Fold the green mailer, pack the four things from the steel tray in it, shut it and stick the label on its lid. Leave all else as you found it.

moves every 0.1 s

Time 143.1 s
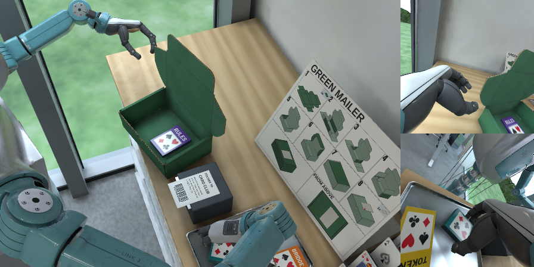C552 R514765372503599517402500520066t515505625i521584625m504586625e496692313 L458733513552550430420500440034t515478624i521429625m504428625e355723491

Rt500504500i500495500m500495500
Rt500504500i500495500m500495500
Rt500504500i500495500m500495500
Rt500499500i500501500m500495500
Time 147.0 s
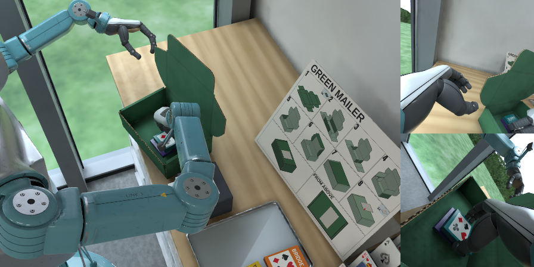C552 R478763456514598510440500580059t515507624i522582625m504582625e495699364 L458733513552550430420500440034t515478624i521429625m504428625e355723491

Rt500492500i500511500m500511500
Rt500489500i500514500m500513500
Rt500492500
Rt500496500
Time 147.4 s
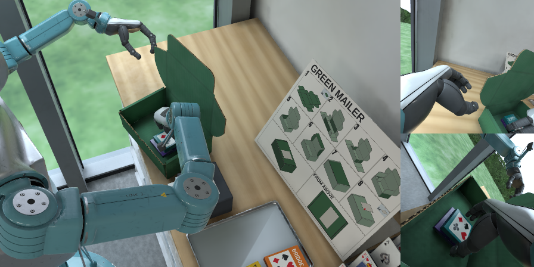C552 R478763456514598510441501580080t515499625i522594625m504593625e495699364 L458733513552550430420500440034t515478624i521429625m504428625e355723491

hold
Rt500501500
Ri499500500
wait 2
R500479500
R501458499
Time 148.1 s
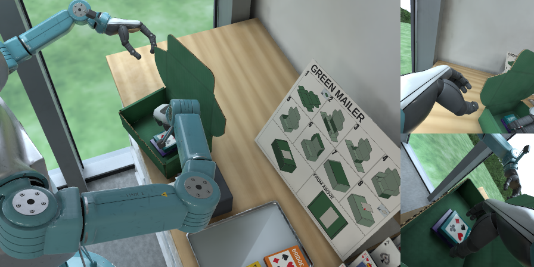C552 R479757456514598510441500580084t515497624i521597625m504596625e496698364 L458733513552550430420500440034t515478624i521429625m504428625e355723491

R504452495t500504501i500497501m500498500
R508459489t500502500i500498500
R517471478500502501500t500504500i500496500m500495500e511483476
R524482468500503501500t500505499i500495499m500493500e511487465
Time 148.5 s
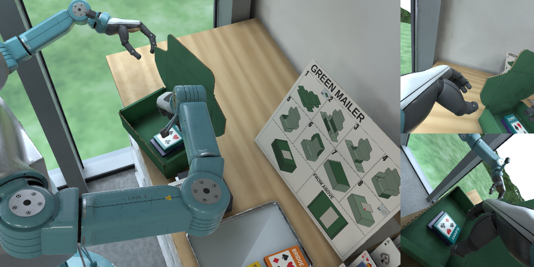C552 R484741449514598510442500582077t515501625i521593626m504593625e500689358 L458733513552550430420500440034t515478624i521429625m504428625e355723491

R528490461500503500500t500509500i500490500m500495500e509492459
R530493459500503500500t500504500i500495500m500495500e506494458
R531497459499504500500t500505500i500495500m500495500
R531499459499504500500t500504500i500497500m500498500
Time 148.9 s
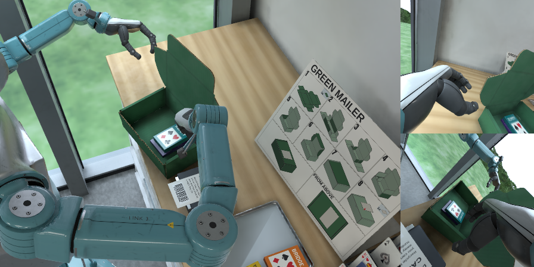C552 R496739432515598509446500584064t515507625i521586625m504586625e503687340 L458733513552550430420500440034t515478624i521429625m504428625e355723491

R531501458500503500500t500514500i500491500m500496500
R531501458500503500500t499500500i500499500m500499500
R531502459499503501500t500498500
R532501459499503501500
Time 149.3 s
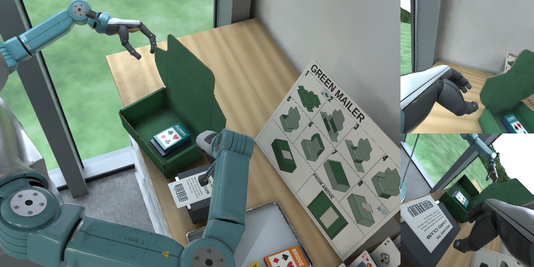C552 R509739414515599509450500587058t515511625i521583625m504585625e501686323 L458733513552550430420500440034t515478624i521429625m504428625e355723491

R532501459500504500500e492493469
R533501459500504499500e492492473
R532501459500503500500
R532502459499503500500
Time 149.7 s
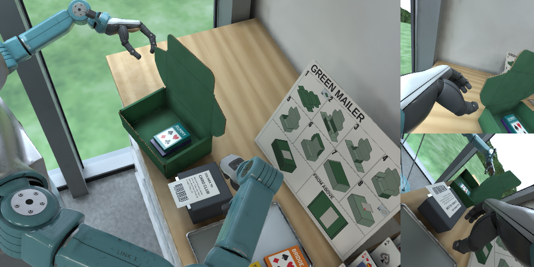C552 R523740396515598508455499589060t515509625i521584625m504585625e497684311 L458733513552550430420500440034t515478624i521429625m504428625e355723491

R533503460499504500500
R532504460500504500500t500502500i500498500m500497500
R531508460500503500500t500503500m500499500
R530512462499503500500t500511499i500493499m500496499
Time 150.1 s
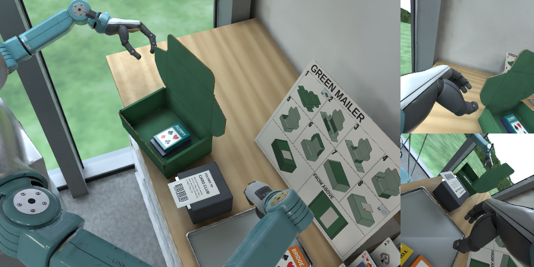C552 R537742379516598508459499591057t515511625i521582625m504583625e494683305 L458733513552550430420500440034t515478624i521429625m504428625e355723491

R530518463499504500500t500503500i500496500m500496500
R529522464500504500500t500505500i500495500m500492500
R528524464500503499500t500503500i500496500m500490500e502504504
R526523467499503499500i500495500m500495500e503506508
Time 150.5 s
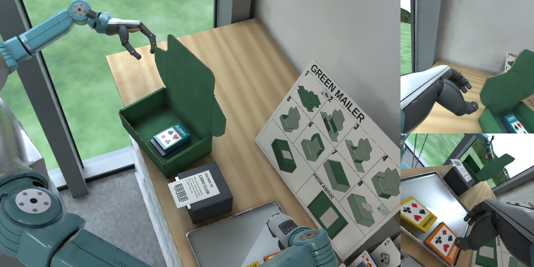C552 R549751364516598507464500593043t515518624i521576625m504574625e494686305 L458733513552550430420500440034t515478624i521429625m504428625e355723491

R517514479t500504500i500496500m500496500
Rt500504500i500496500
Rt500502500i500499500m500499500
R500500500t500511498i500493499m500496499
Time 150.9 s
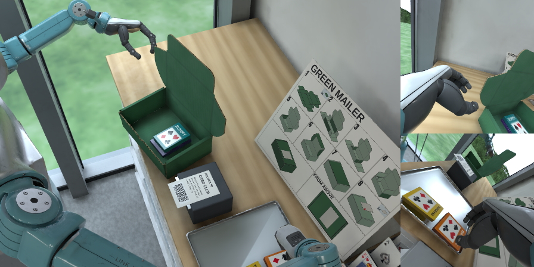C552 R551754360516598506465500594036t515521624i521572625m504572625e495687307 L458733513552550430420500440034t515478624i521429625m504428625e355723491

R500502500t500503500i501497500m500497500
R500511498t500504500i500498500m500499500
R500520497t501510498i500494499m500496499
R500520497t500501500i500500501m500500501
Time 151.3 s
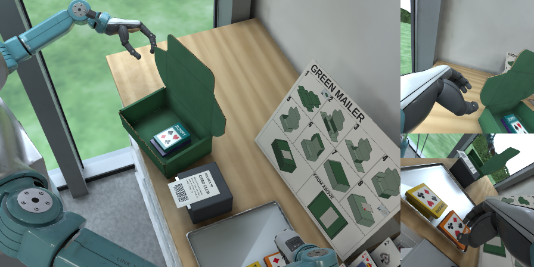C552 R552758359516598506465501594027t516527624i521568625m504569625e495689308 L458733513552550430420500440034t515478624i521429625m504428625e355723491

R500514500t500508498i500495499m500497499
R498507505t499494501i500503501m500501501
R497503509
R496500511m500501501
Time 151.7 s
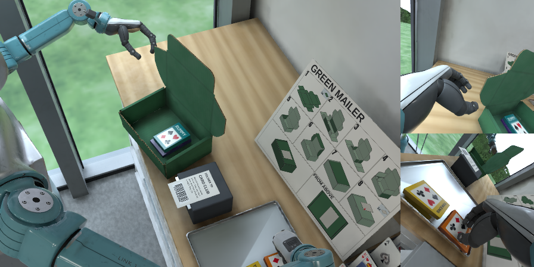C552 R551762361517598506465500594025t515527624i521566625m504568625e495691309 L458733513552550430420500440034t515478624i521429625m504428625e355723491

R495500512t500497501
R496501512i501503501
R496501511
R497500507i500501500
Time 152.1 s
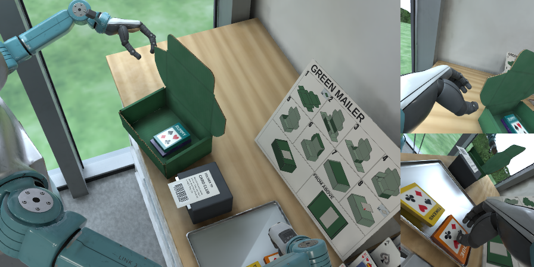C552 R549762366516598505465501594029t515525624i522569626m504569625e495691309 L458733513552550430420500440034t515478624i521429625m504428625e355723491

R499499502t500498500i500502500m500502500
R501494498t500495500i500504500m500505500
R501489497t500497500i500501500m500502500
R501489498t500494500i500506500m500506500
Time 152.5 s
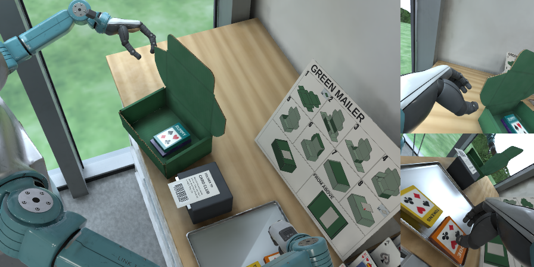C552 R549759366517598506465501594035t515521624i521572626m504572626e495690309 L458733513552550430420500440034t515478624i521429625m504428625e355723491

R501492499t500490500i500510500m500510500
R500496500t500485500i500516500m500516500
Rt500482500i500518500m500518500
Rt500485500i500514500m500515500
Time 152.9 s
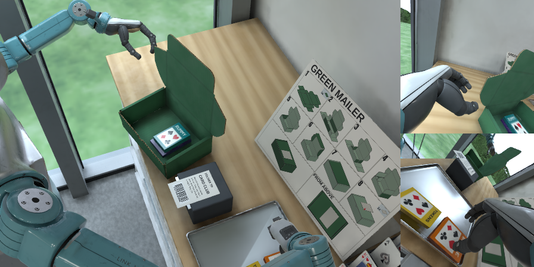C552 R549758366517598506465501594069t515505625i521590626m504589626e495689308 L458733513552550430420500440034t515478624i521429625m504428625e355723491

hold
hold
R503507491500501500500t500502500i500499500m500497500
R506514485i500497500
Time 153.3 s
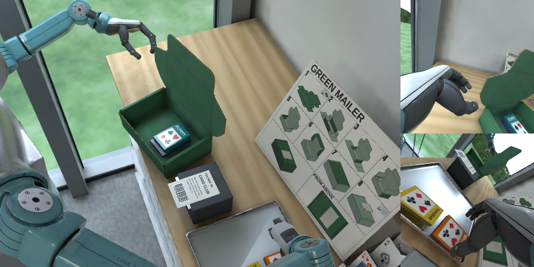C552 R550760363517598505466501594079t515500625i521594626m504594626e495690308 L458733513552550430420500440034t515478624i521429625m504428625e355723491

R504515490
R500511501i500501500m500500499
R497505508t501509500i499496500m500498499
R496502510t501500500i500501500m500500499e502497502
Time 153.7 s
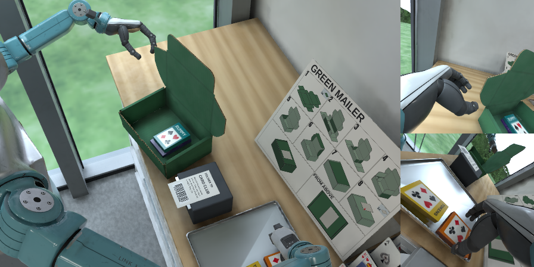C552 R550763364517598506466501594072t515505625i521591626m504591625e495692309 L458733513552550430420500440034t515478624i521429625m504428625e355723491

R496500511t500505500i500497500m500498500
R497501510t500497500i500501500m500500501
R498504505t500498500
R500506499m500501500
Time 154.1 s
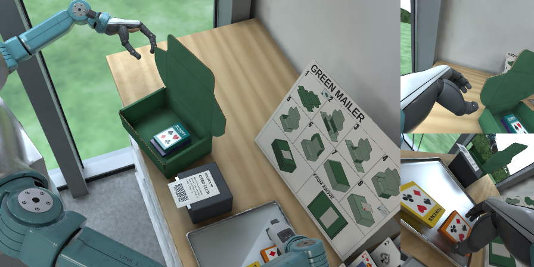C552 R549764367517598505466501594073t515503625i521591626m504591626e495691310 L458733513552550430420500440034t515478624i521429625m504428625e355723491

Rt500498500
R500502499t500499500
Ri500500499
R500500500t500503499i500498499m500495500
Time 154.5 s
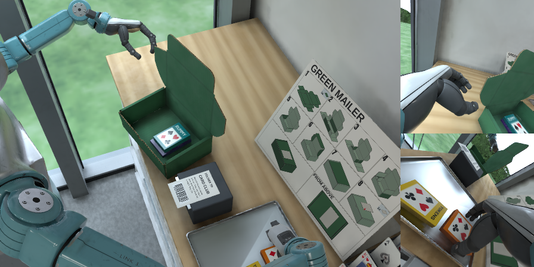C552 R549765366517598505466501594075t515502625i521591626m504592625e495692310 L458733513552550430420500440034t515478624i521429625m504428625e355723491

Ri500497499
Rt500504500i500495500m500495500
Rt500506500i500494500m500495500
Rt500506500i500494500m500495500
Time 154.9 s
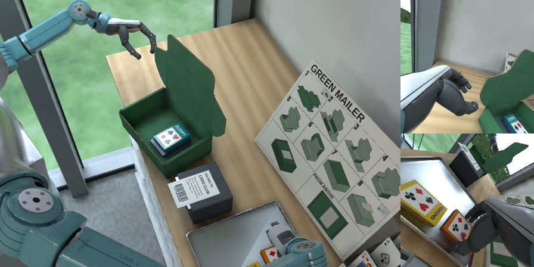C552 R549765366517598505466501594063t515507624i521585625m504585625e495692310 L458733513552550430420500440034t515478624i521429625m504428625e355723491

Rt500501500i500494500m500495500
Rt500498500i500495500m500495500
Ri500495500m500495500
Ri500495500m500495500
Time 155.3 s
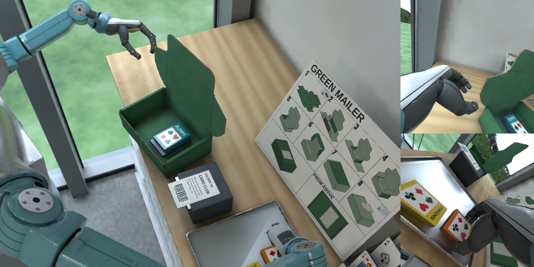C552 R549765366517598505466501594059t515506624i521580625m504580625e495692310 L458733513552550430420500440034t515478624i521429625m504428625e355723491

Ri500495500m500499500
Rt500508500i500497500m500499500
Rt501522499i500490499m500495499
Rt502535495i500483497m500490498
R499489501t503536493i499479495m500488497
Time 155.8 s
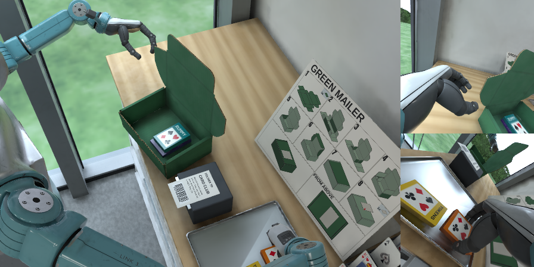C552 R549765366517598505466501594055t515509624i521578625m504579625e495692310 L458733513552550430420500440034t515478624i521429625m504428625e355723491

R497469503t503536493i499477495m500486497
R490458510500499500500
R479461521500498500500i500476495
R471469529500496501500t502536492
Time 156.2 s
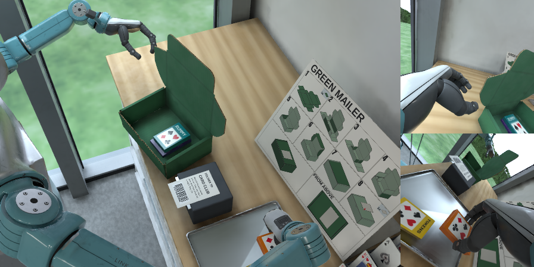C552 R544751371517598506464501593052t516510625i521578625m504575625e494686305 L458733513552550430420500440034t515478624i521429625m504428625e355723491

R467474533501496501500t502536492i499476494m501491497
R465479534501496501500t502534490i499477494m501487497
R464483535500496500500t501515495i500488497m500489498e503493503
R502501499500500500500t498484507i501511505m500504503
